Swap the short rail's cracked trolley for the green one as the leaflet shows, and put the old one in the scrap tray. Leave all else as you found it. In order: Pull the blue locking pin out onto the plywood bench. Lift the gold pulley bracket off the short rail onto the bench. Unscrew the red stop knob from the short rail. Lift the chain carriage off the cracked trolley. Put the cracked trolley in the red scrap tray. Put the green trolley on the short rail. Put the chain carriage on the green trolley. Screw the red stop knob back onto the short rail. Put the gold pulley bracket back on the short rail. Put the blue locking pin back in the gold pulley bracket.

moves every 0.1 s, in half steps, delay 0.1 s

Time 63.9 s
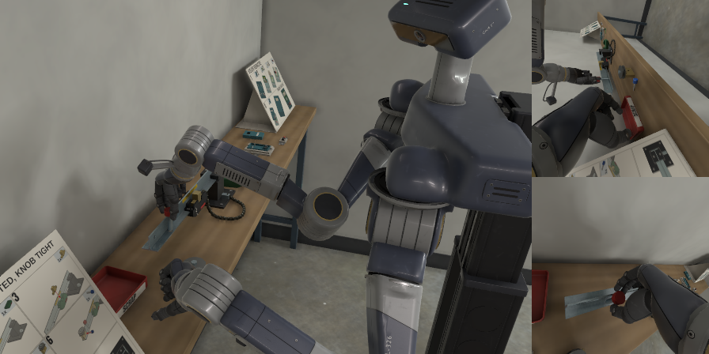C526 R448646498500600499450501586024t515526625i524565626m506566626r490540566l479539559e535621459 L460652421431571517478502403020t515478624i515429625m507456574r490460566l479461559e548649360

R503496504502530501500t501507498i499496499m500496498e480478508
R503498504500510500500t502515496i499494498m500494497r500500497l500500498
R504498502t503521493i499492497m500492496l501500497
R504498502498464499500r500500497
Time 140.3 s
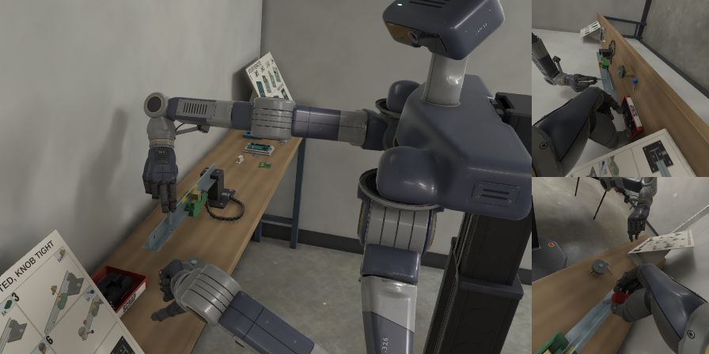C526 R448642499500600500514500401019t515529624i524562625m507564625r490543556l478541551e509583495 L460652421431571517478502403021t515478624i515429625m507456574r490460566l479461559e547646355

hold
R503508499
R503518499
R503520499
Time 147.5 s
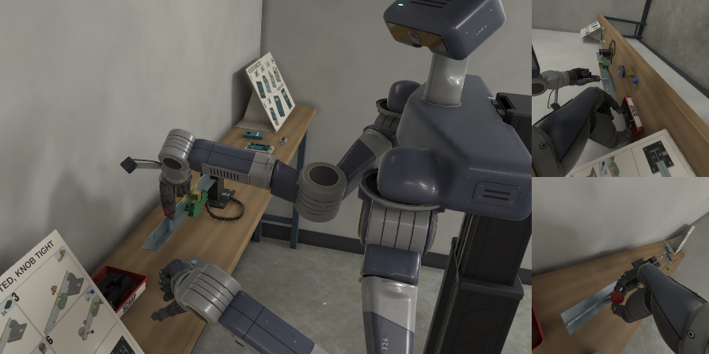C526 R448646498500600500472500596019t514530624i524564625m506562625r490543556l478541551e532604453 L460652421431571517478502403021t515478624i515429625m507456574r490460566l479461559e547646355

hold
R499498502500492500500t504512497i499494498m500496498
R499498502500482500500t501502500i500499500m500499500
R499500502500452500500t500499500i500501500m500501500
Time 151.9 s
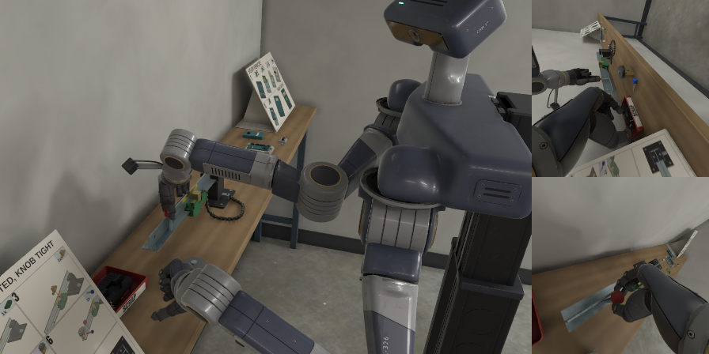C526 R448646498501600501471499596018t514530624i524564625m505563625r490543556l478542551e532604453 L460652421431571517478502403021t515478624i515429625m507456574r490460566l479461559e547646355

hold
hold
R499498502499494502500t503514496i499494498m500494498
R499498502499482502500t501503500i500499500m500499500
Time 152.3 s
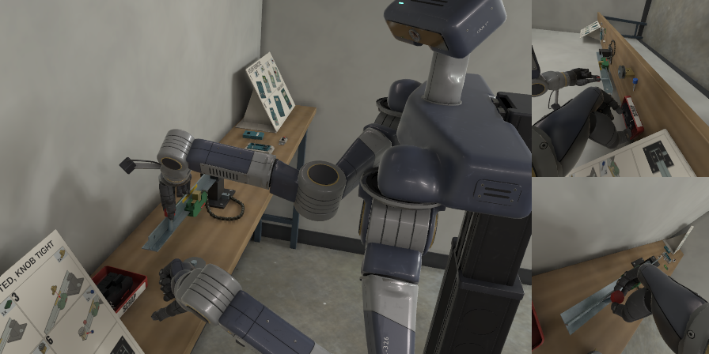C526 R448646498501600501472500596019t515530624i524564625m505563625r490543556l478542551e532604453 L460652421431571517478502403021t515478624i515429625m507456574r490460566l479461559e547646355

R499500502499452502500t500499500i500501500m500501500e524496476
R499500502499422502500t500498500i500502500m500503500
R502500501500412500500t500497500i500504500m500504500
R502498501502414501500t500497500i500504500m500504500
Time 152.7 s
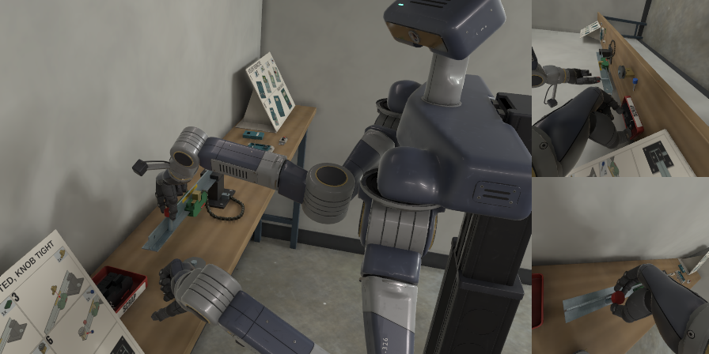C526 R448646498501600499442501581023t515527625i524566625m505565625r490543556l478542551e536603449 L460652421431571518478502403021t515478624i515429625m507456574r490460566l479461559e547646355

R504498502502416501500i500502500
R504498502500418500500t500498500r500499502l500499501
R503498504500418500500m501501500r500498506l501498506
R503498504499414502500i500501500r500499504l500499504
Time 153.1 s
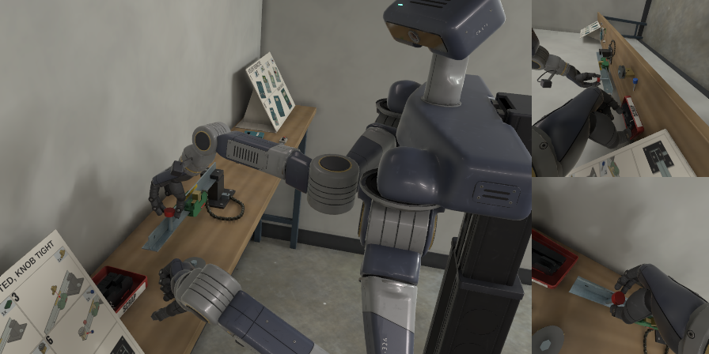C526 R448646498501600500405501531029t515525625i524569625m505569625r490543556l478542551e536596448 L460652421431571518478502403021t515478624i515429625m507456574r490460566l479461559e547646355

R504498502499406502500r500497504l500499503
R502500501500398500500r500498504l500500502e437484566
R502498501500392500500
R504498502497390501500e438494591
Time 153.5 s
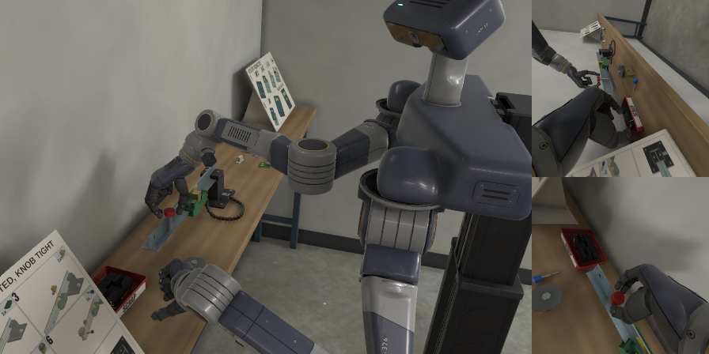C526 R448646498500600501407501463031t515524625i524570625m506569625r490540562l478540556e525592458 L460652421431571518478502403021t515478624i515429625m507456574r490460566l479461559e547646355

R505500503498388499500r500500502l500500502
R504498502498390499500t500507500i500496501m500495500r500501502l501499503
R506500501498400499500e461506599
R508500502500410500500t500504500i500495500m500495500
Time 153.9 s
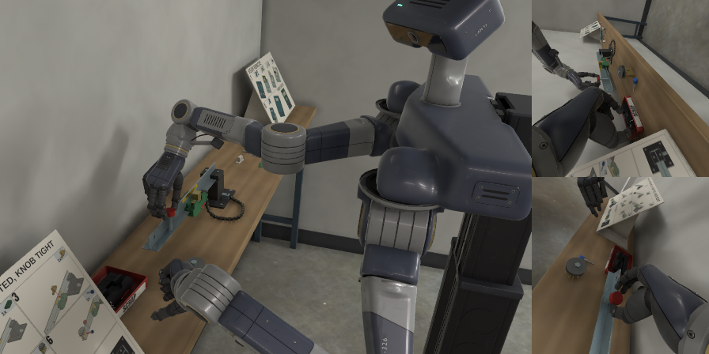C526 R447646498499600500464500407029t515525625i524569625m506568625r490539565l478540558e513592478 L460652421431571517478502403021t515478624i515429625m507456574r490460566l479461559e547647355

R506498501500436500500t500503499i500498499m500499500
R504500500501468498500t501508498i499496499m500498499r500500499l500500499
R504500500500488500500t501516495i499493498m500495497r500500497l500500497
R504500502498496499500t502521493i499491497m500492496l501500497
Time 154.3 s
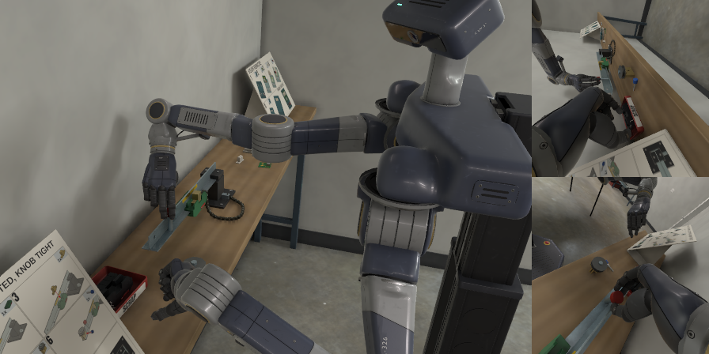C526 R447646499500600500512501401021t515528625i524565625m506564625r490540566l479539559e509593493 L460652421431571517478502403021t515478624i515429625m507456574r490460566l479461559e547646355

R504498500498520499500r500500497
R504498500500554500500i499490497m499492497r500500497l501501497e513494441
R504498497502578501500
R504498497500592500500r500500497
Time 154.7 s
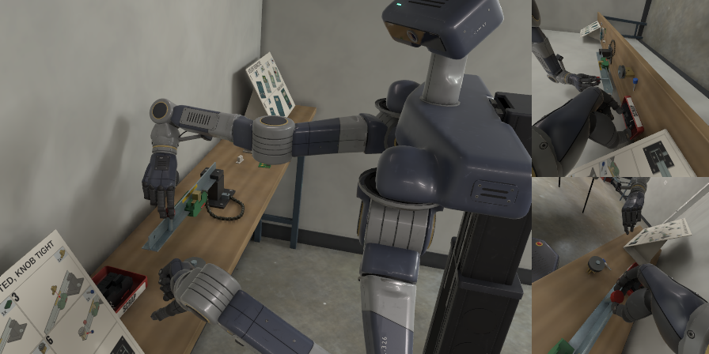C526 R447646499500600500494500400019t515530624i524565625m506563624r490540562l479539556e510592487 L459652422431571517478502403021t515478624i515429625m507456574r490460566l479461559e547646355

R503498499500602500500t503520494r500500497l500500498e539494405
R503500499500608500500e551490405
R501500498500610500500r500501497l500500498
R501500498502610501500e563506411
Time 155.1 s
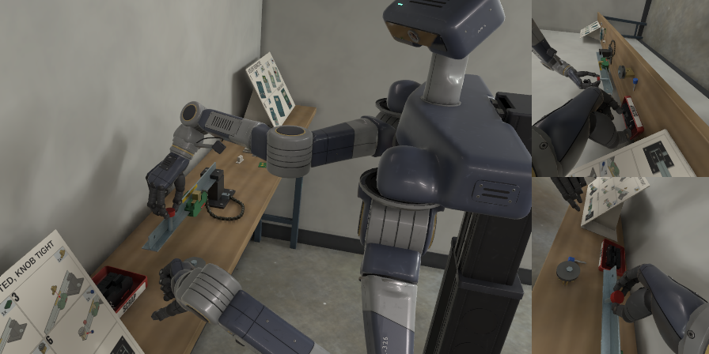C526 R448646499500600500429500430018t514530624i525564625m505562624r490540559l479540553e519591468 L460652422431571517478502403021t515478624i515429625m507456574r490460566l479461559e547646355

R501500498503608499500
R501500498500598500500i498492498r500501499l500501499e557506440
R500500500502588501500
R500500500502584501500t506521494r499501499e537524470
